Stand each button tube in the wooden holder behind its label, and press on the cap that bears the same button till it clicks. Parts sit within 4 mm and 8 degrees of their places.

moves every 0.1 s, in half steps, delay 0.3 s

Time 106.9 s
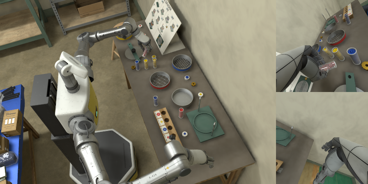C555 R532825369500600500599500510104t509490633i525612635m507613635r489613631e433790324 L472876607513599507417507556021t516468634i525430635m506430635r489453560e362851615

L501500523530506478500t499479493
L501502523530506478500t499479493
L501504523529506480500t499479493
L501502525529506480500t499479493m500509497
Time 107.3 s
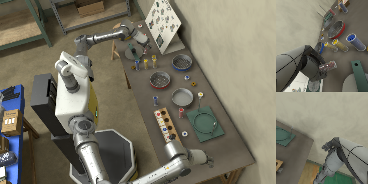C555 R532825369500600500599500510104t509490633i525612635m507613635r489613631e433790324 L473875614530591527421508561021t516468634i525430635m506430635r489453560e356856611

L501502525527506479500t498479493
L501504525527506479500t498479493
L501508525527506479500t498479493
L501514523525504480500t498479493
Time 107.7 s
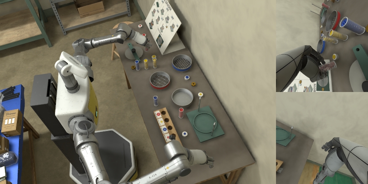C555 R532825369500600500599500510104t509490633i525612635m507613635r489613631e433790324 L475875620545578544425506566021t516468634i525430635m506430635r489453560e351862607

L500518521525504480500t498479493e487540469
Re499494502 L499524516525506480500t498479493e487540467
L498528512522504484500t498479493e487534469
L498528508516502488500t498480493e491526474
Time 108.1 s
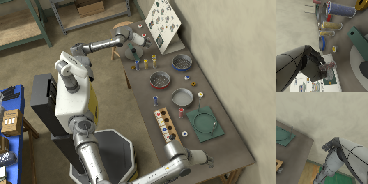C555 R532825369500600500599500510104t509490633i525612635m507613635r489613631e433790324 L476877626558560556429503570022t516468634i525430635m507430635r489453560e347869601

L498526501511502493500t498480493
L498520499t498480493
L498516499t497480493
L500510500t497480493
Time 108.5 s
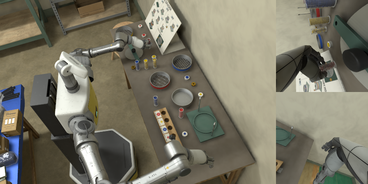C555 R532825369500600500599500510104t509490633i525612635m507613635r489613631e433789324 L476883629565545561431500573021t516468634i525430635m507430635r489453560e344874596

L500506500t497480493
L498508499t497480493i499511497
L498512499t497480493
L498510499t497480493
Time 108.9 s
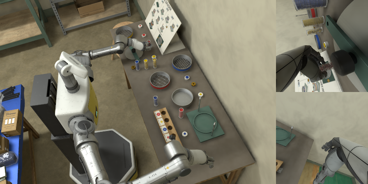C555 R532825369500600500599500510104t509490633i525612635m507613635r489613631e433789324 L476886629565544562431500573022t516468634i525430635m507430635r489453560e344875595

Lt497479494
Lt497479493
Lt497479493
Lt497484496i499508498m500507498
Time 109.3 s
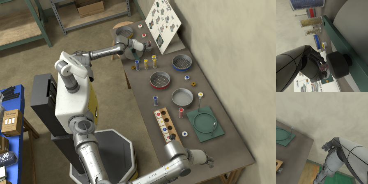C555 R532825369500600500599500510104t509490633i525612635m507613635r489613631e433789324 L476888628566543562431500573022t515468634i525430635m507430635r489453560e344876594

Lt499495498i500503499m500502499
Lt500501500i500499500m500499500
hold
L498502501i500499500m500499500
Lt500501500i500499500m500499500
Lt500502500i500497500m500497500
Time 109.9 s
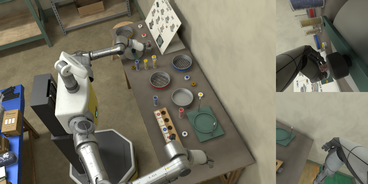C555 R532825369500600500599500510104t509490633i525612635m507613635r489613631e433789324 L476888628565544562431500573025t515471634i526429635m507429635r489453560e344876594

Lt499505500i500494500m500495500r500501503
Li500495500m500495500r500503506
Lr500503507
Lr500502507
L496496499t499504500i500496500m500496500
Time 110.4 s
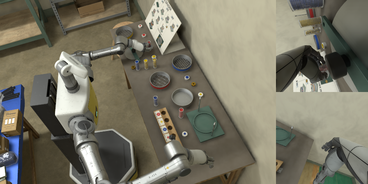C555 R532825369500600500599500510104t509490633i525612635m507613635r489613631e433789324 L476888629565544562431500573032t515474634i526424635m507425635r489454562e344876594

L495494496t499505500i500495500m500495500r500500503
L492492493r500500502
L488488490
L485486489
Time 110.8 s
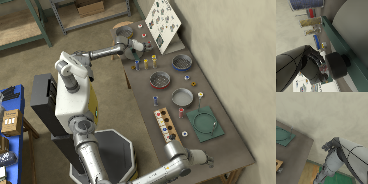C555 R532825369500600500599500510104t509490633i525612635m507613635r489613631e433789324 L476888628565544562431500573040t514477634i526421635m507421635r489457570e344876594

L483484488
L485478487493496504500
L487474488485492508500
L489470488480490511500e515504505
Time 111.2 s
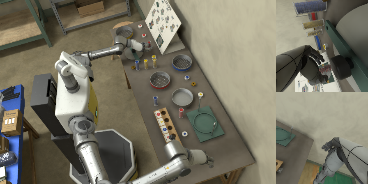C555 R532825369500600500599500510104t509490633i525612635m507613635r489613631e433789324 L474886626565544562431500573046t514480634i526418635m507418635r489457571e341875593

L490468491478488512500e522500511
L494466494475484513500e527490521
L497466497473484515500e531480528
L500466500473484515500e536474534
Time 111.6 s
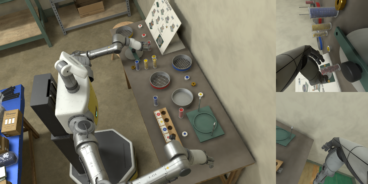C555 R532825369500600500599500510104t509490633i525612635m507613635r489613631e433789324 L471880623559555560427504568046t514480634i526418635m507418635r489457571e343875594

L500464500472484517500e537470536
L501464502470484516500
L503466503470484516500
L506468508470484516500
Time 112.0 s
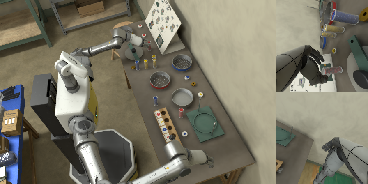C555 R532825369500600500599500510104t509490633i525612635m507613635r489613631e433789324 L470874623544572553418508557046t514480634i526418635m507418635r489457571e350870601

L511470512470484516500
L518484518472484517500
L521496521472484517500
L521506521472484517500
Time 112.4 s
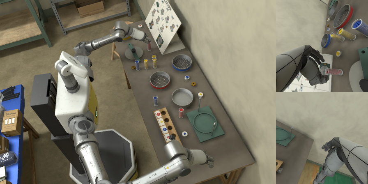C555 R532825369500600500599500510104t509490633i525612635m507613635r489613631e433788324 L471868623529588539411510545046t514480634i526418635m507418635r489457571e359862609

L519510520473484515500
L515510519475484513500
L512510514476486511500
L507506511478486512500
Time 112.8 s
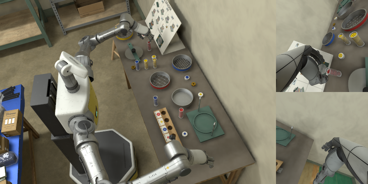C555 R532825369500600500599500510104t509490633i525612635m507613635r489613631e432788324 L475868627513597521405506531046t514480634i526418635m507418635r489457571e368856613

L506502508480488511500
L503500503488494507500
hold
hold
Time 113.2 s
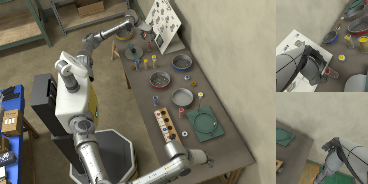C555 R532825369500600500599500510104t509490633i525612635m507613635r489613631e432788324 L477870629502600503402501520046t514480634i526418635m507418635r489457571e375853615

L496516501t500498500i500501500m500501500
L496534501t500496500
L496542499501500498500t501490499i500504500m500504499r500500498
L499538498t500499500i500501500m500501500r500501500
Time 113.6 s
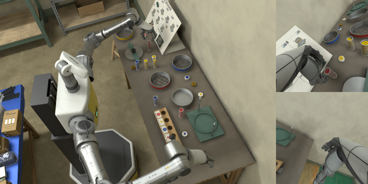C555 R532825369500600500599500510104t509490633i525612635m507613635r489613631e432788324 L478871630500600500402500519046t514480634i526418635m507418635r489457571e375853615

L498530499t500503500r500500501
L498522499r500500501
hold
hold
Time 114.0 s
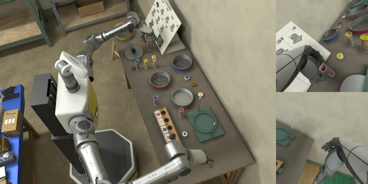C555 R532825369500600500599500510104t509490633i525612635m507613635r489613631e432788324 L477880630500600500402500519038t514475634i526420635m507420635r489457571e374858613

L496498499
hold
Lt500498500i500501500m500501500
Lt501495500i500505500m500504500
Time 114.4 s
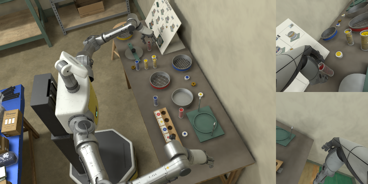C555 R532825369500600500599500510104t509490633i525612635m507613635r489613631e432788324 L477882630501600500402501519043t514479634i526420635m507420635r489457571e373859612

L501498498501500502500
Li500505500m500504500
Lt500497500i500505500m500504500
Lm500504500
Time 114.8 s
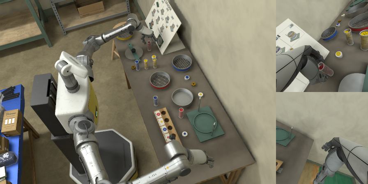C555 R532825369500600500599500510104t509490633i525612635m507613635r489613631e432788324 L477882630500600500402500519036t514475634i526423635m507423635r489457571e374858613

Lt500497500i500505500m500504500
Lt500497500i500505500m500504500
Lt500497500i500505500m500504500
Lt500497500i500505500m500504500
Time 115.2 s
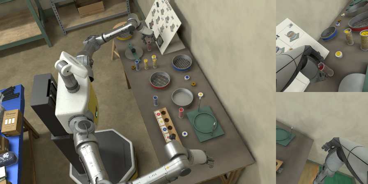C555 R532825369500600500599500510104t509490633i525612635m507613635r489613631e432788324 L477882630499600501402499519028t515472634i526429635m507428635r489457571e374858613

Lt500501500i499500500m500504500
Li500499500m500505500
Lt500497500i500503500m500501500
Lt501488498i500507499m500502499r500500498
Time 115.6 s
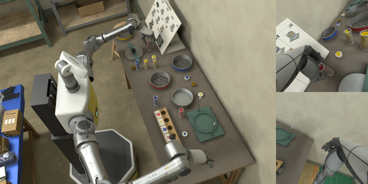C555 R532825369500600500599500510104t509490633i525612635m507613635r489613631e432788324 L477882629499600501402499519023t515472634i526432636m507432635r489457571e374858613

Lt501486497i499508498m500503498r500500497
Lt501486496m500505497r500500497
Lt501486496i498508497m500506497r500500497
L498490499t501486496r500500497
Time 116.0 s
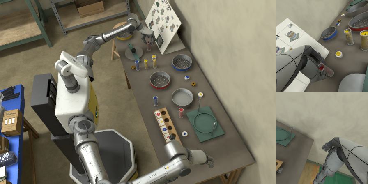C555 R532825369500600500599500510104t509490633i525612635m507613635r489613631e432788324 L477882630499600501402499519021t515470634i526433636m507433635r489457570e374858613

L498474499t501486496i498509497r500500497
L500452494t501485496r500500497
L504434487t501485496m499506498r500499497
L518426468t501484496r500499497
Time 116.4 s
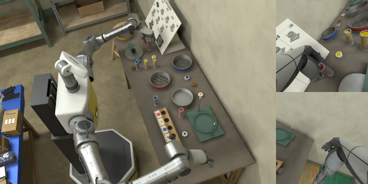C555 R532825369500600500599500510104t509490633i525612635m507613635r489613631e432788324 L477880630499600501402499519020t515470634i526433636m507433635r489457566e374857613

L539430439t501484496r500499497e548480508
L554450412t501483495i499510497m500507497r500499498
L565476396498498499500t501481494i498511496m500508496
L567492389t501481494r500498499
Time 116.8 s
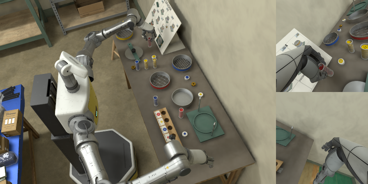C555 R532824369500600500599500510104t509490633i525612635m507613635r489613631e432788324 L482866622500600501402499519020t515470634i526433636m506433635r489456562e380851616

L564500386t501481494m500508497
L559500382501500498500t501481494
L550502377t501481494e583526469
L540502374499498498500t501481495
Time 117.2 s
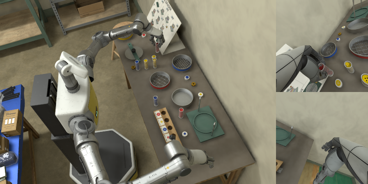C555 R532825369500600500599500510104t509490633i525612635m507613635r489613631e432788324 L497863599499600500402499517020t515469634i525433635m507433634r489454560e395851614

L533502372t501481495
L525500370t501481495
L519500370t501481495
L514500371t501481494
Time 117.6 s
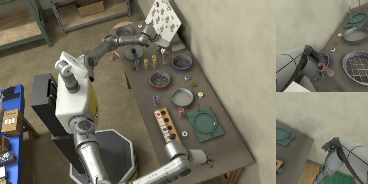C555 R532825369500600500599500510104t509490633i525612635m507613635r489613631e432789324 L507864571499600501401499516020t515469634i525433635m507433635r489453560e412856607

L508500369t501481494
L505502368498498499500t501481494
L500502368t501481494
L498500370t501481494
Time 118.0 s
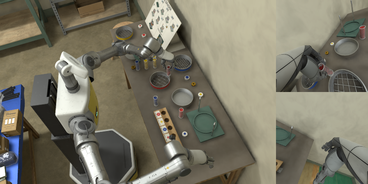C555 R532825369500600500599500510104t509490633i525612635m507613635r489613631e432789324 L511864542500600501401500516020t515469634i525433635m507433635r489453560e429860596

L496500369t501481494i499511497
L496500369t500481494e569488425
L496500369t500481495e570462435
L495500371500498500500t500482494e568462427
